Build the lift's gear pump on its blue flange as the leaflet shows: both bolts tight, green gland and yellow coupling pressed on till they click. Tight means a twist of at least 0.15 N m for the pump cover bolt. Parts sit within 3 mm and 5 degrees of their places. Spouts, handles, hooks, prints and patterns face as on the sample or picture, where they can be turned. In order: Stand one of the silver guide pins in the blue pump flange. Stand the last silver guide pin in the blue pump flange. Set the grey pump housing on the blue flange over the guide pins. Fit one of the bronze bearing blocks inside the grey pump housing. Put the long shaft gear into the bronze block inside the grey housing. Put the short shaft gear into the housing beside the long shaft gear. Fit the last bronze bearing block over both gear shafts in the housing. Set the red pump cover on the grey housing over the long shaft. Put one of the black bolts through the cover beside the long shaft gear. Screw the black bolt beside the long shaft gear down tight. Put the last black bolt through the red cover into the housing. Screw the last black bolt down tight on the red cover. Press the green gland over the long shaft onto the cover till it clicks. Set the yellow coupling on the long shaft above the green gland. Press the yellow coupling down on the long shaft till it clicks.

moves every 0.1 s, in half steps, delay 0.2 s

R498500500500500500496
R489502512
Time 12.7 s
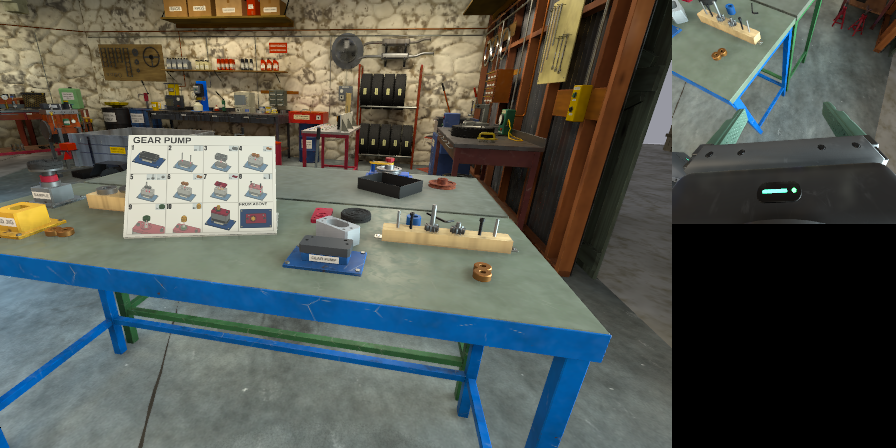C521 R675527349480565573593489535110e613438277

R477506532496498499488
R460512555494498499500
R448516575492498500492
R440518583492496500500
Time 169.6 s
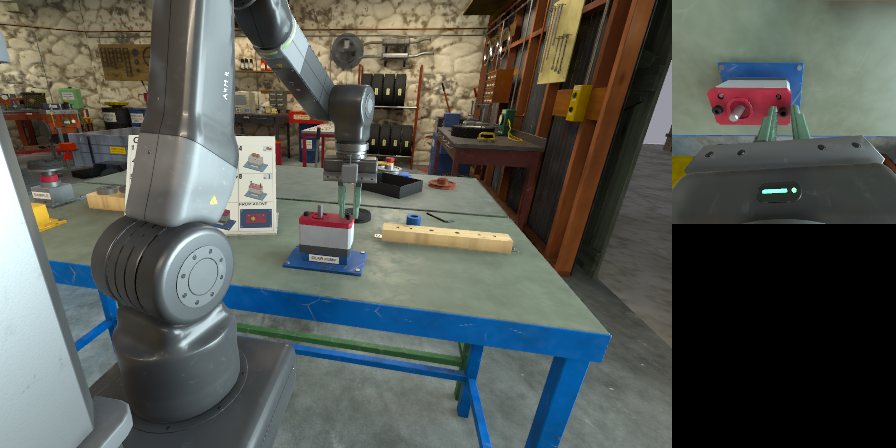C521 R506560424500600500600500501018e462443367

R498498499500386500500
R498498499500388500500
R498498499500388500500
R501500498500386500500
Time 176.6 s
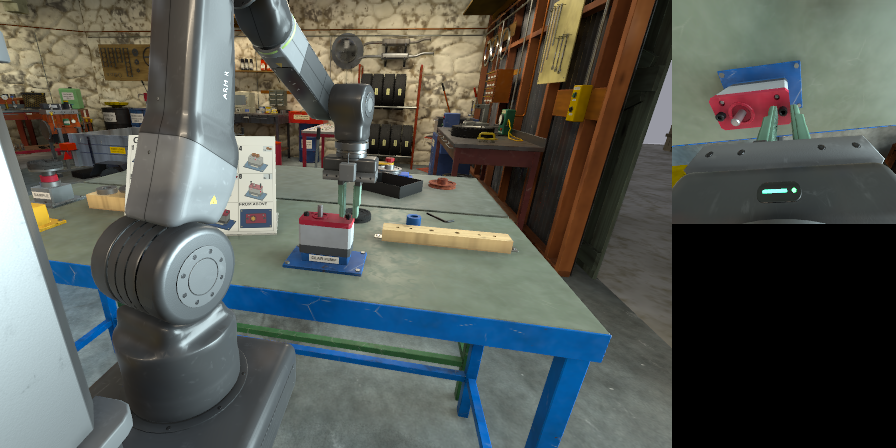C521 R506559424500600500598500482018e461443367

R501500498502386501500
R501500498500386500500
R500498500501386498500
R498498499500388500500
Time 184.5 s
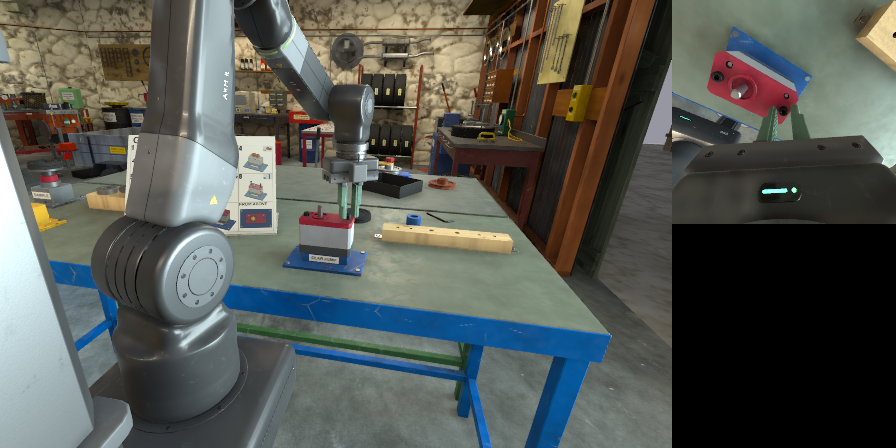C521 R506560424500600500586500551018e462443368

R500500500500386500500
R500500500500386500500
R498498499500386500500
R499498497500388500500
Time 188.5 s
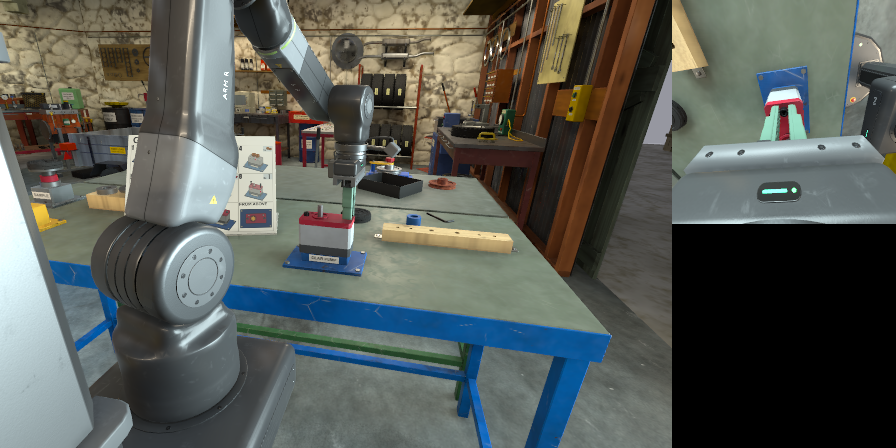C521 R506560424500600500466500406012e462443367

R501498498500614500500
R501498498500614500500
R501498498500614500500
R501498498500614500500
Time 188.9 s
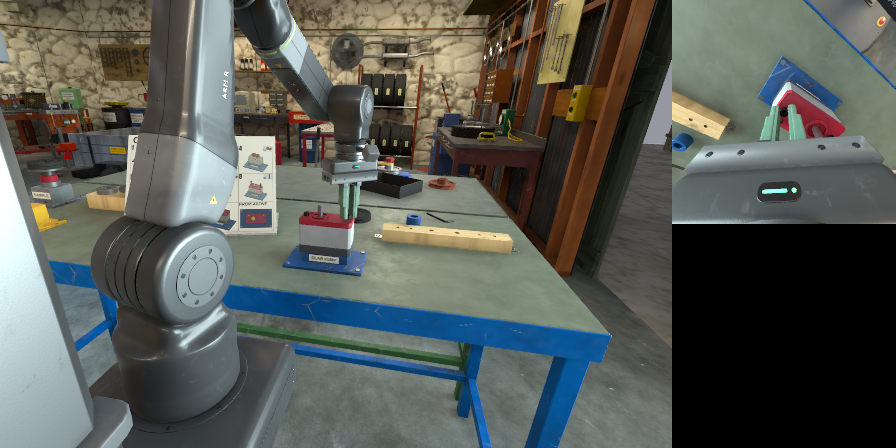C521 R506560424500600500408500462012e461443367

R501498498500616500500
R501498498500616500500
R501498498500614500500
R501498498500614500500
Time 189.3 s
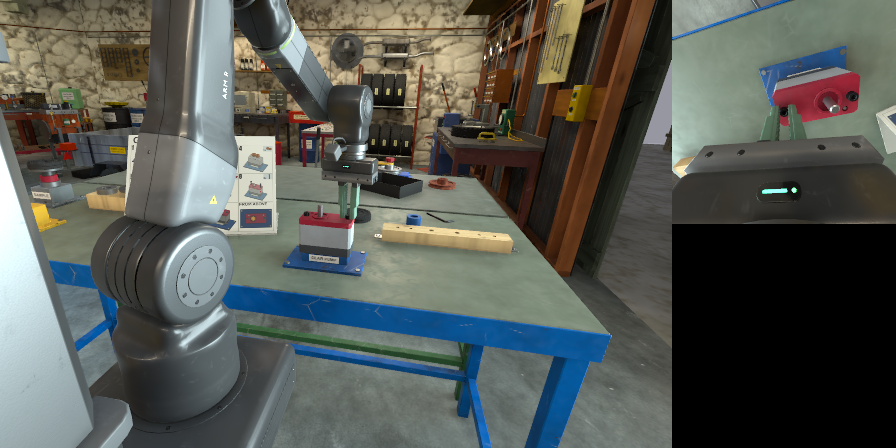C521 R506560424500600500410500543012e461443367

R501498498500614500500
R501498498500614500500
R501498498500614500500
R501498498500614500500
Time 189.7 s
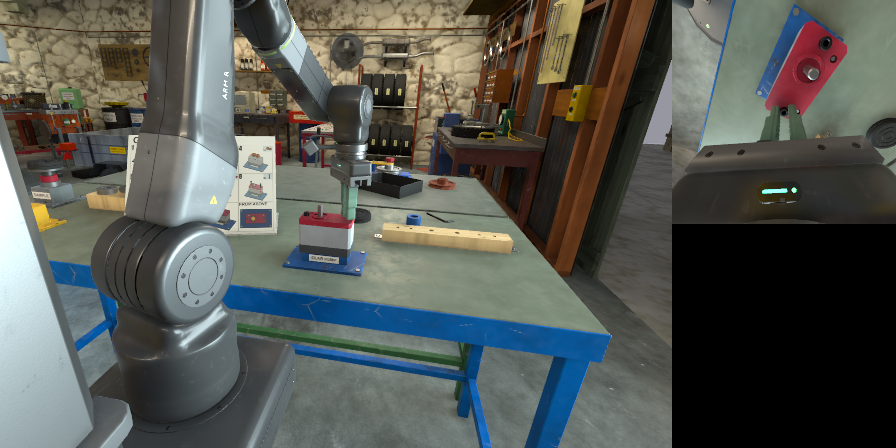C521 R506560424500600500471500596012e461443368

R501498498500614500500
R501498498500614500500
R501498498500614500500
R501498498500616500500
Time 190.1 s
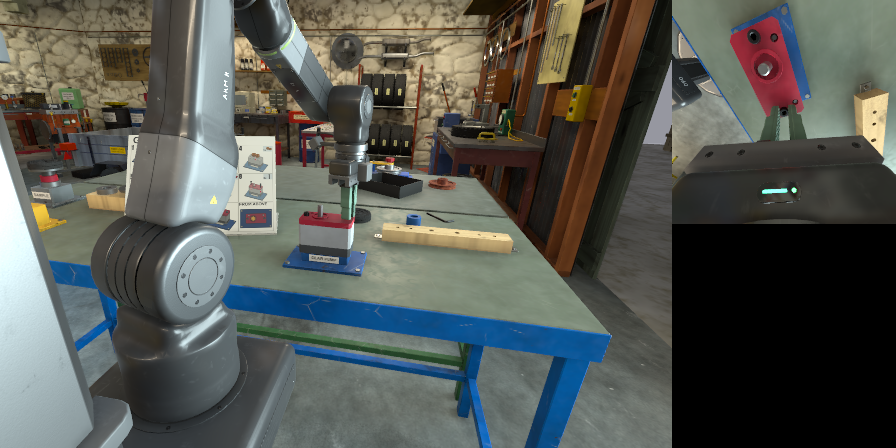C521 R506560424500600500551500586012e462443368

R501498498500616500500
R501496498500614500500
R501496498500606500510
R501496498500568500506
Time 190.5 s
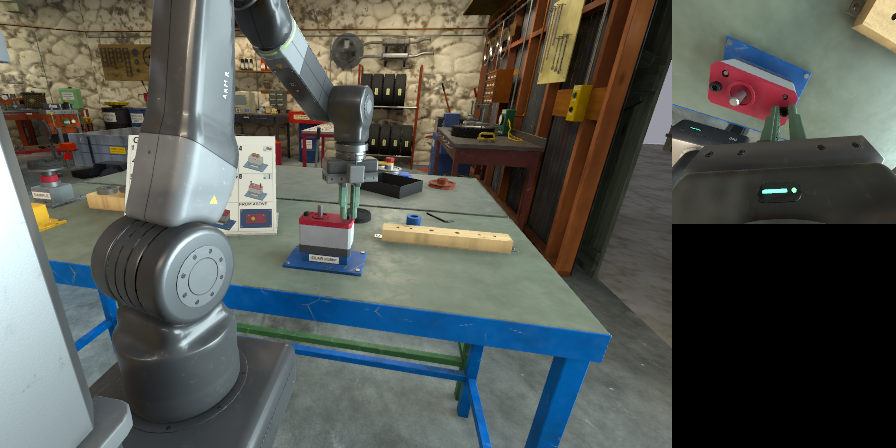C521 R506560424500600500598500519012e462443368

hold
hold
R501496498500500500500
hold
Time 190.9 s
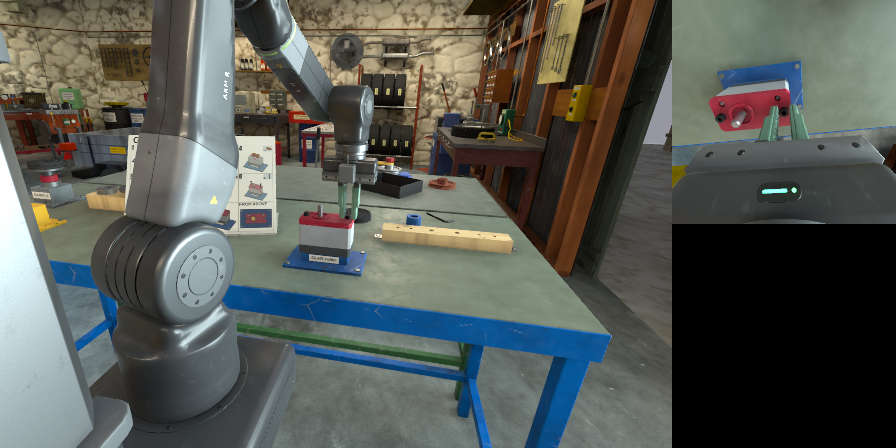C521 R506560424500600500598500479018e462443368

hold
R499500497
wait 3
R498500499500454500500
R498500499500408500500
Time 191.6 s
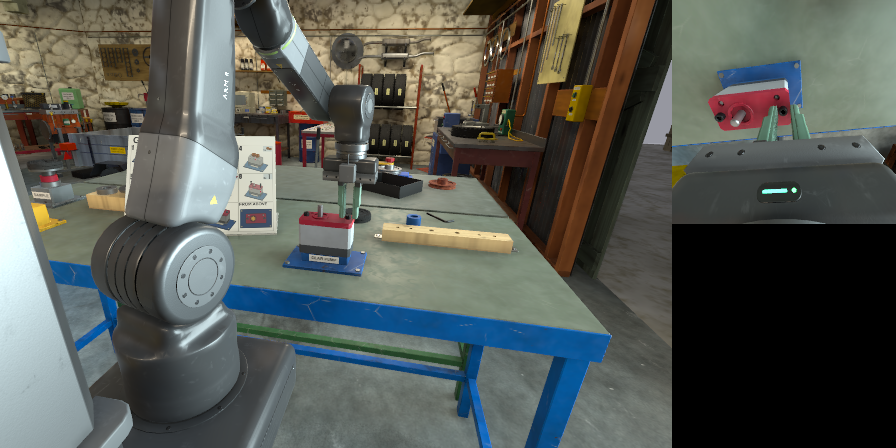C521 R506560424500600500598500479018e462443368

R500500500500388500500
R501498498502386501500
R501498498502386501500
R499498497500388500500
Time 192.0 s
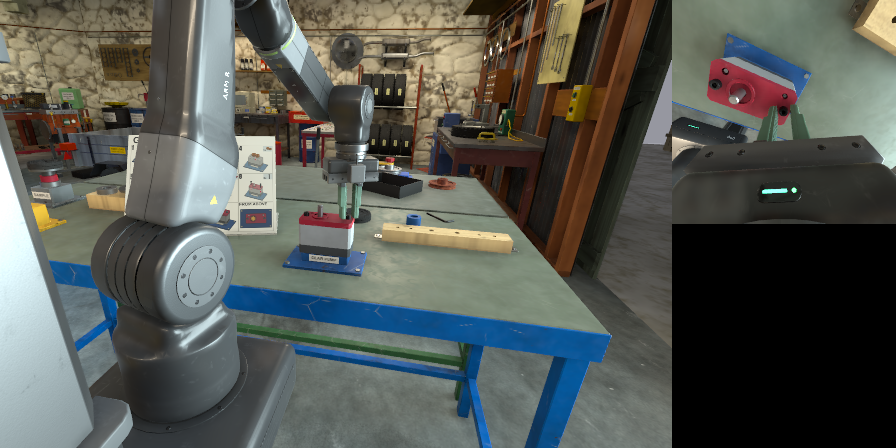C521 R506560424500600500591500541018e462443368

R498500499501388498500
R498500499500386500500
R498498499500386500500
R500498500500386500500
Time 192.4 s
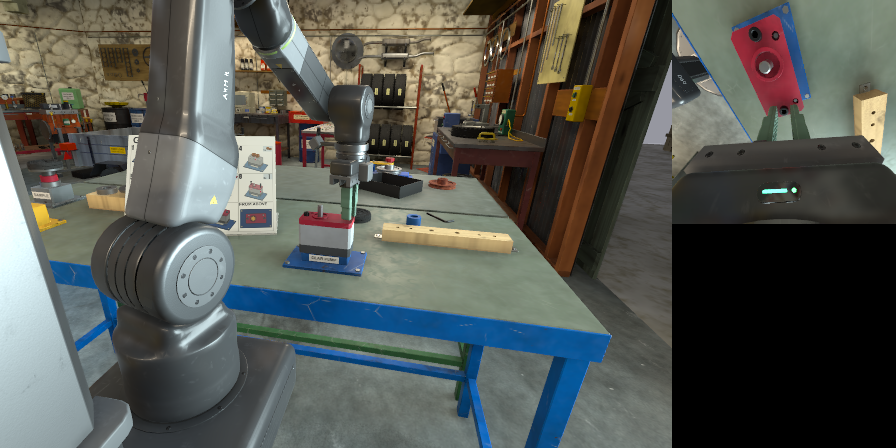C521 R506560424500600500531500595018e462443367

R498500499500388500500
R499500497500388500500
R499500497500386500500
R501498498500386500500
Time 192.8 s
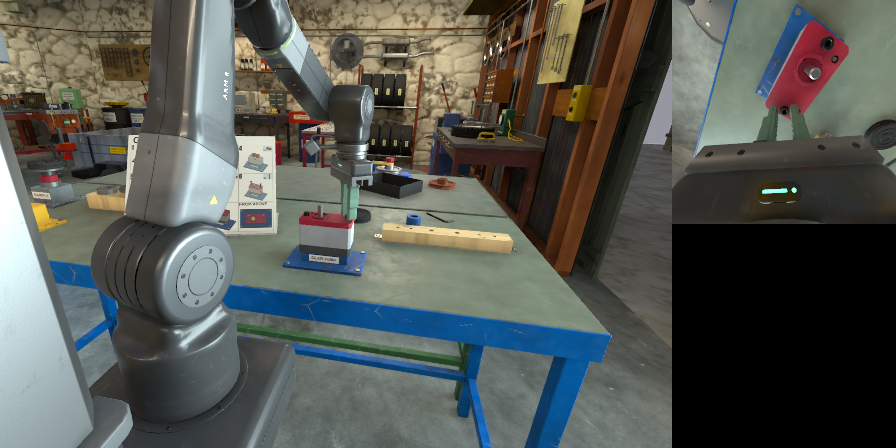C521 R506560424500600500450500587018e462443368

R500500500500386500500
R498500499500388500500
R498500499500388500500
R499498497500386500500
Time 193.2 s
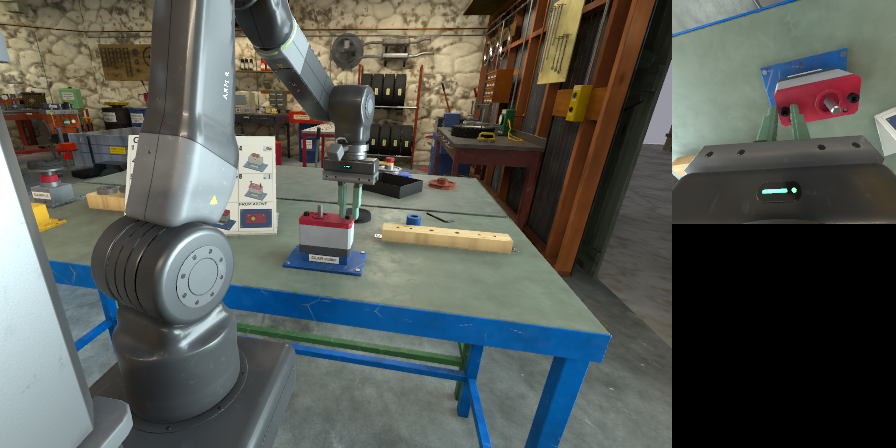C521 R506560424500600500402500521018e462443368

R501498498500386500500
R500500500501388498500
R498500499503388499500
R498500499500386500500
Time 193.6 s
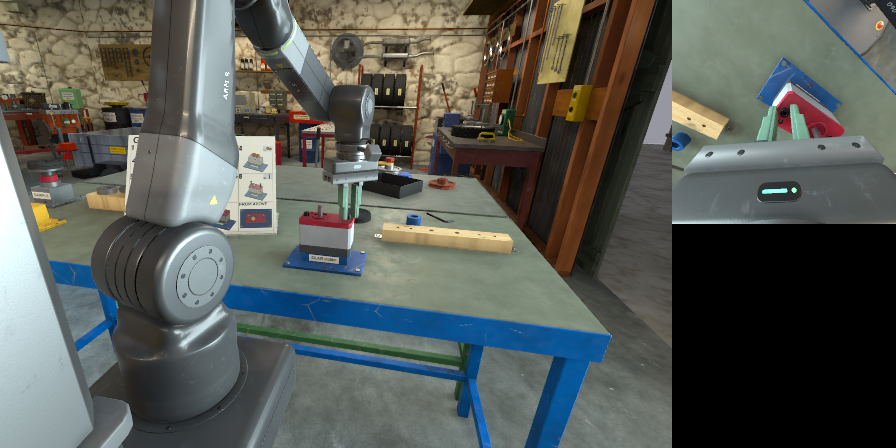C521 R506560424500600500419500441018e462443368

R499498497500386500500
R498498499500386500500
R499498497500388500500
R500500500500388500500
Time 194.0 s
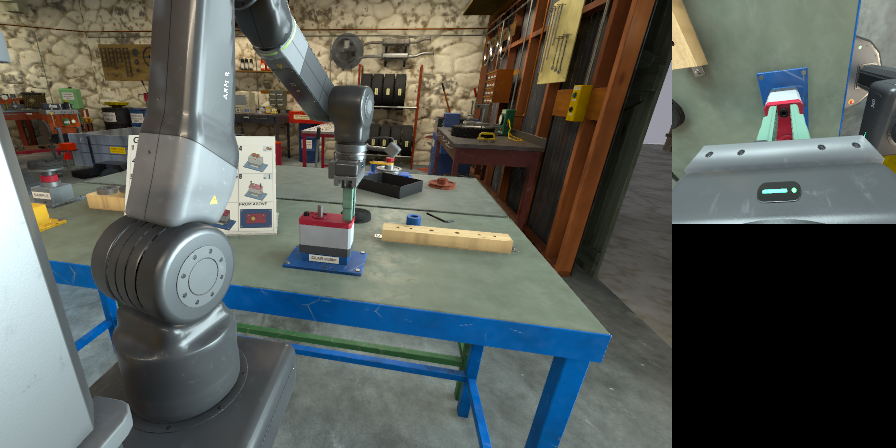C521 R506560424500600500489500401018e462443368

R500500500500386500500
R500500500500394500500
R499498497500434500500
R499498497500476500500
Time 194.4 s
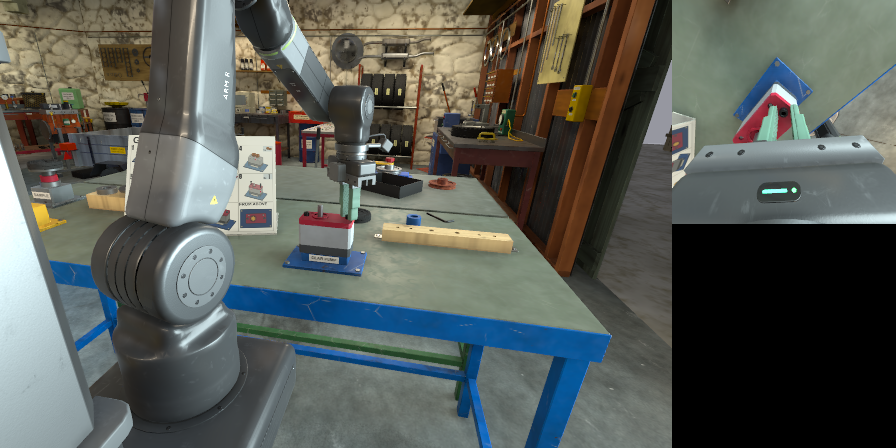C521 R506560424500600500566500425018e462443368

hold
R498500499502500501482
hold
hold
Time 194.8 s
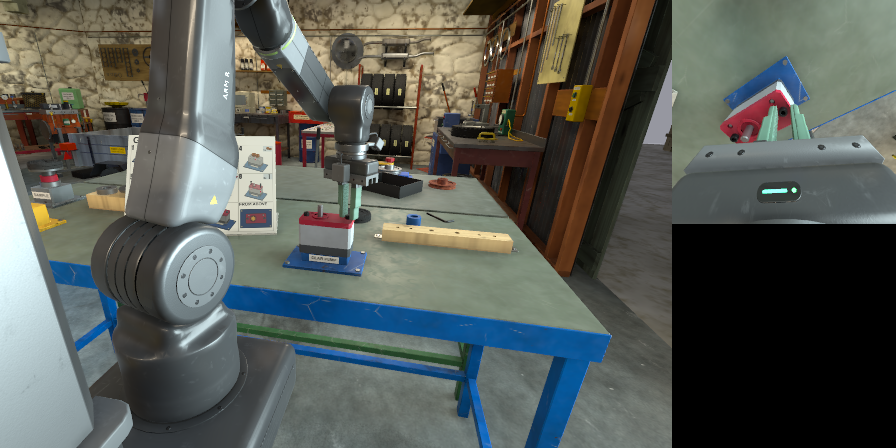C521 R506560424500600500580500439018e462443368

hold
R501498498498508499500
R501498498498546499500
R501498498500588500500
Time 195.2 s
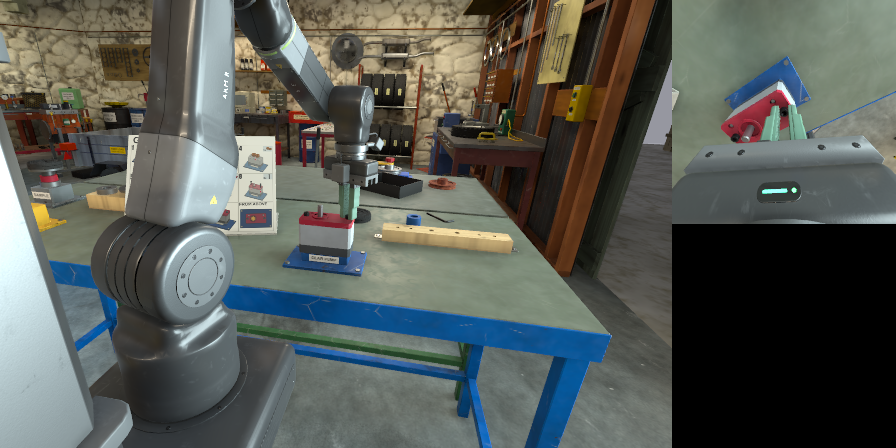C521 R506560424500600500579501439012e462443368

R501498498501608498500
R501498498501612498500
R501498498500614500500
R501498498500614500500
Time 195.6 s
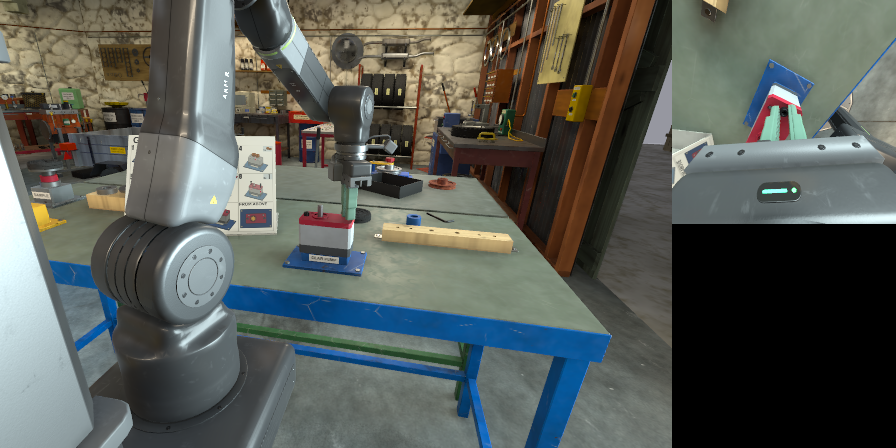C521 R506560424500600500528500404012e462443368

R501498498500614500500
R501498498500612500500
R501498498500612500500
R501498498500614500500
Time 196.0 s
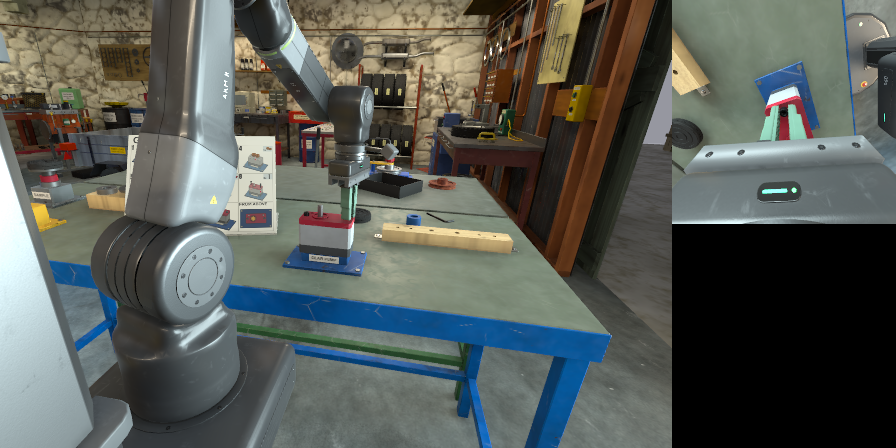C521 R506560424500600500447500415012e462443368

R501498498500614500500
R501498498500612500500
R501498498500612500500
R501498498499614502500
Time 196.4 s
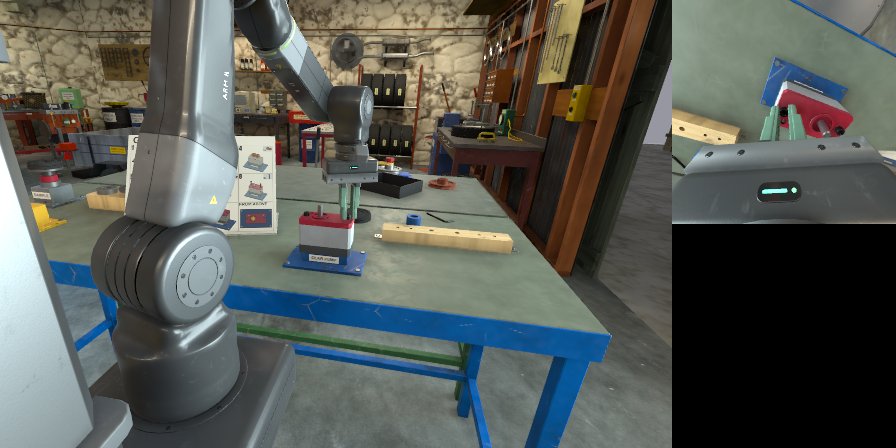C521 R506560424500600500402500482012e462443368

R501498498499614502500
R501498498500614500500
R501498498500612500500
R501498498500612500500
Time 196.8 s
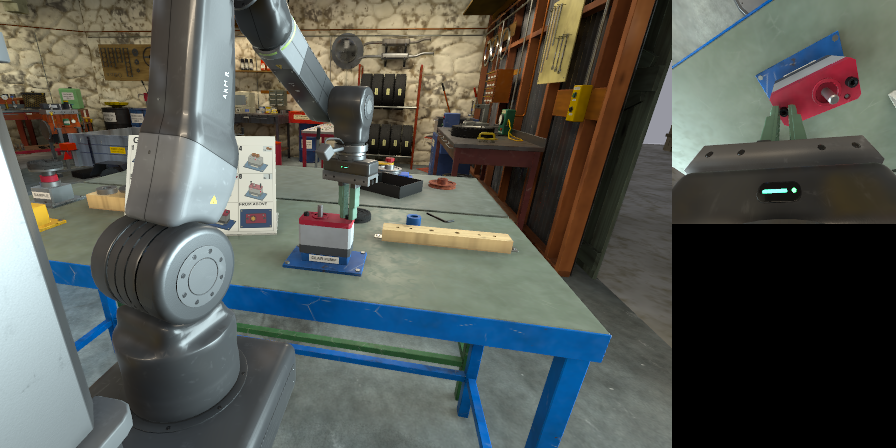C521 R506560424500600500421500561012e462443368

R501498498500614500500
R501498498500614500500
R501498498500612500500
R501498498500612500500
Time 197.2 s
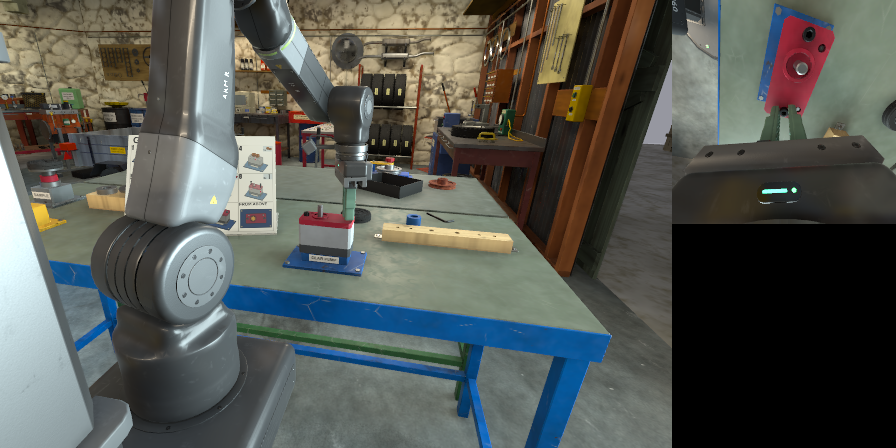C521 R506560424500600500492500600012e462443368

R501496498500614500500
R501496498500614500500
R501496498500614500500
R501496498500612500500
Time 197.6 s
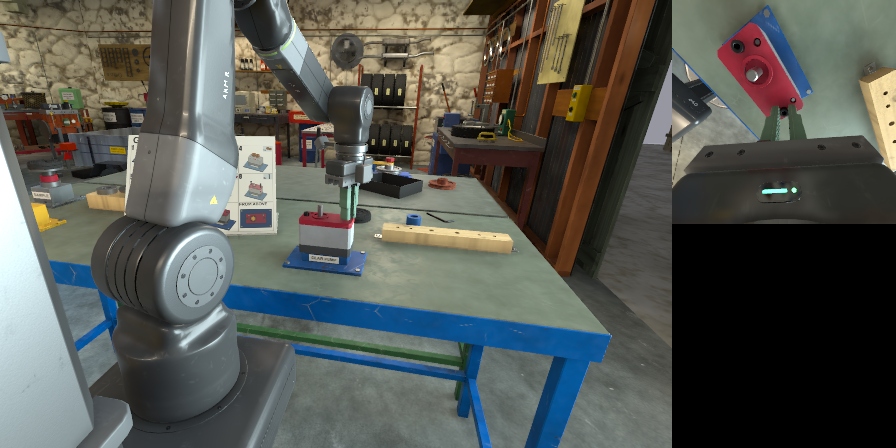C521 R506560424500600500569500573012e462443368

R501496498500612500500
R501496498500606500510
R501496498500568500506
hold
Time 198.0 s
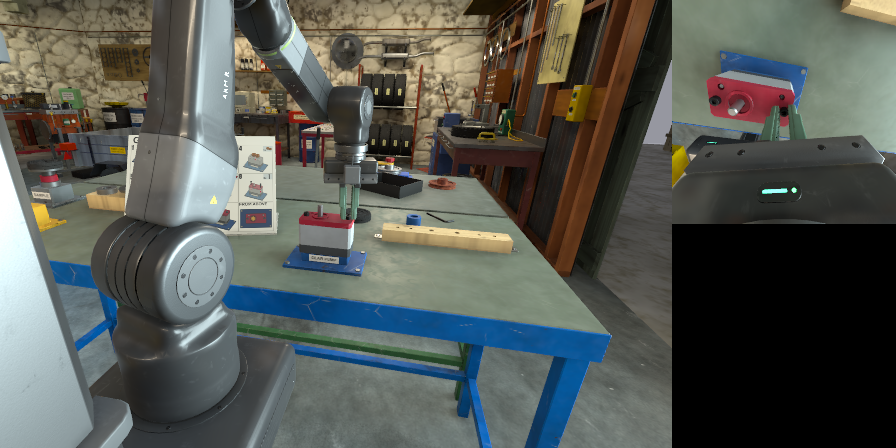C521 R506560424500600500600500499012e462443368

hold
hold
R499500497500500500500
hold
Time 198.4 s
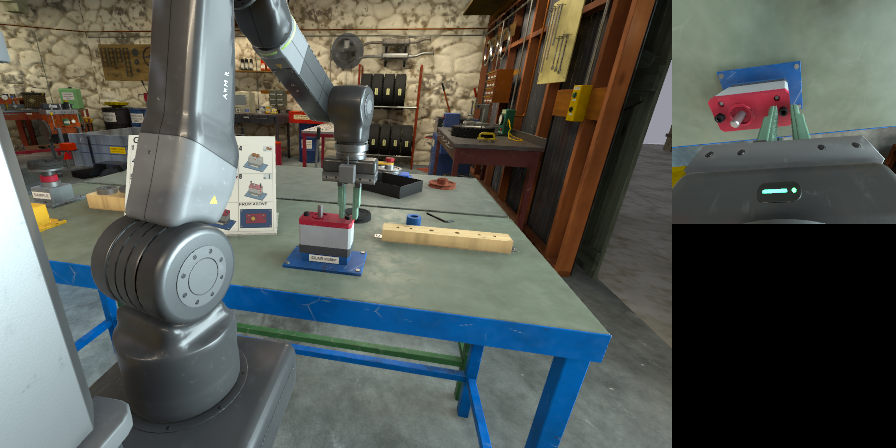C521 R506560424500600500598500479018e462443368

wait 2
R500498500500454500500
R500498500500408500500
R498500499500390500500
R499500497500388500500
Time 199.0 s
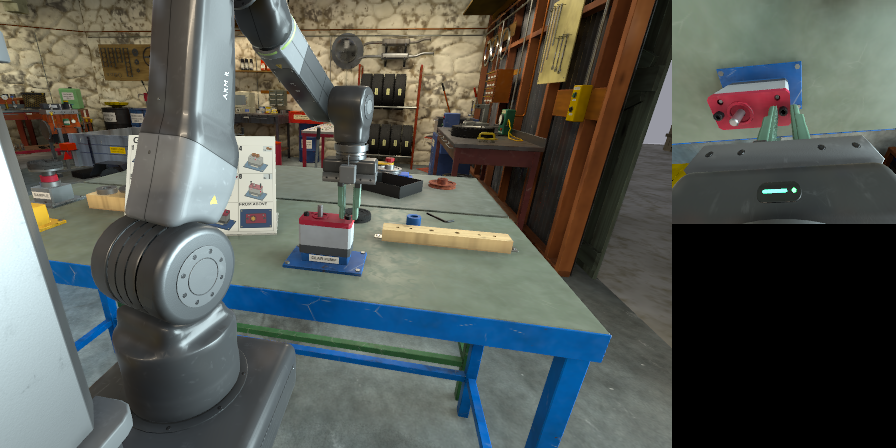C521 R506560424500600500600500491018e462443368

R499500497500388500500
R498498499500388500500
R498498499500388500500
R500498500500388500500
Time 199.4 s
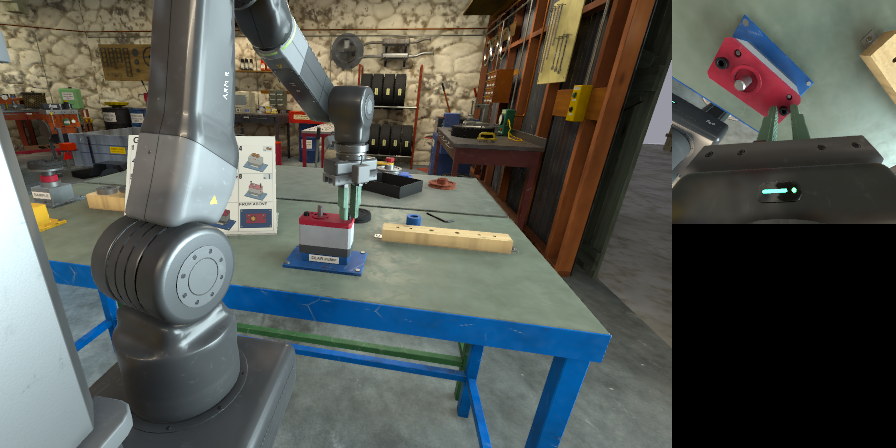C521 R506560424500600500575500567018e462443368

R501500498500388500500
R499500497500388500500
R499500497500388500500
R498498499500388500500
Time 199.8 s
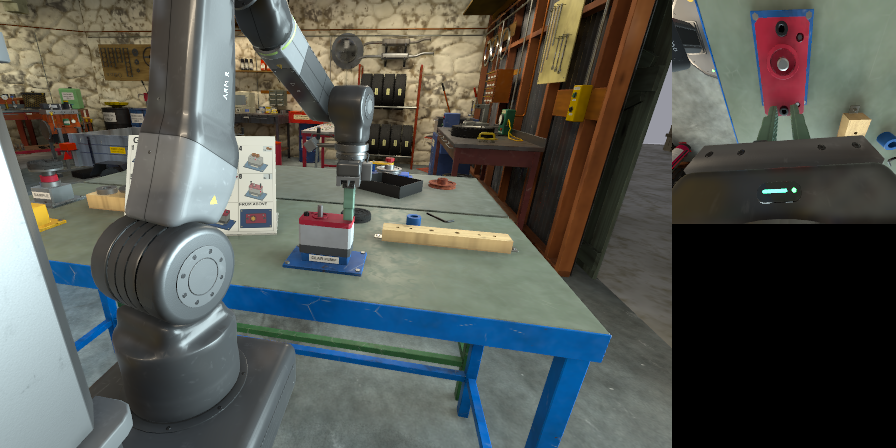C521 R506560424500600500502500600018e462443368

R500500500500388500500
R500500500500388500500
R498500499500388500500
R499498497500388500500
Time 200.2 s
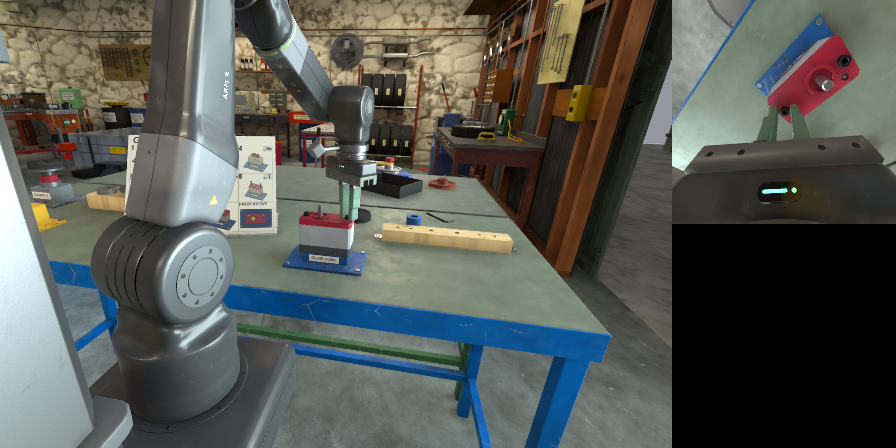C521 R506560424500600500427500569018e462443368

R499498497500388500500
R500500500500388500500
R500500500501388498500
R498500499501394498500
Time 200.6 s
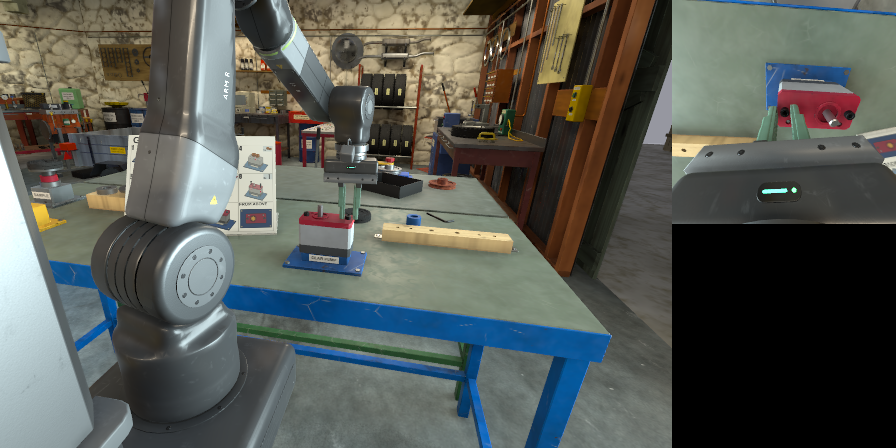C521 R506560424500600500400500493018e462443368

R499498497500432500500
hold
hold
R498500499500500500482
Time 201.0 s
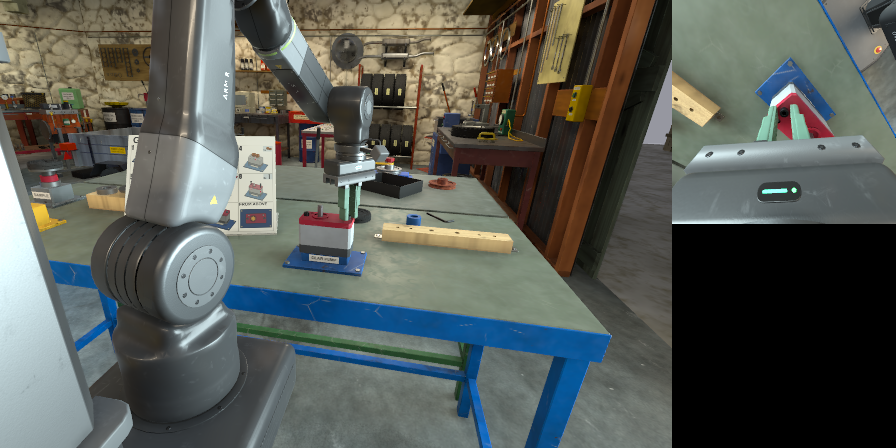C521 R506560424500600500428500431018e462443368

hold
hold
hold
R500498500502508501500
